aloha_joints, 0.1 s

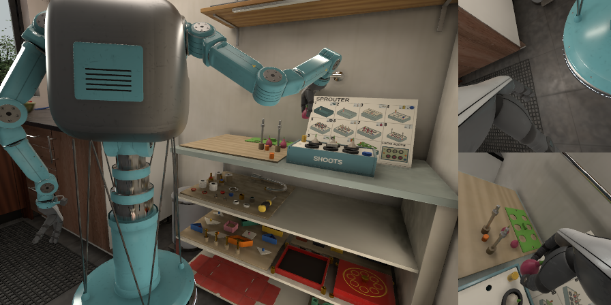R joints -38 39 89 90 84 -93 -50, 133 -673 950, 0 0 -100, 100 -2 0, 15, tips 15 26 125, 15 69 125, 6 43 67. L joints -17 27 -38 58 -10 -25 49, 28 340 444, -54 17 -83, -84 -1 54, 96, tips 15 12 123, 21 -106 124, 4 -106 125. Torso joints 293. Base. Camera -840 -263 1007, 97 -9 -23, -9 -100 4
[-0.291, 0.476, -0.655, 1.016, -0.178, -0.442, 0.859, 1.00, 0.015, 0.012, 0.123, 0.021, -0.106, 0.124, 0.004, -0.106, 0.125, -0.656, 0.682, 1.557, 1.572, 1.464, -1.631, -0.871, 0.16, 0.015, 0.026, 0.125, 0.015, 0.069, 0.125, 0.006, 0.043, 0.067, 0.293, 0.000, 0.000, 0.000]

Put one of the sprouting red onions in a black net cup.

[-0.291, 0.476, -0.656, 1.016, -0.178, -0.443, 0.859, 1.00, 0.015, 0.012, 0.123, 0.021, -0.106, 0.124, 0.004, -0.106, 0.125, -0.666, 0.641, 1.597, 1.573, 1.403, -1.586, -0.786, 0.00, 0.015, 0.032, 0.124, 0.015, 0.064, 0.124, 0.006, 0.043, 0.067, 0.293, 0.000, 0.000, 0.000]
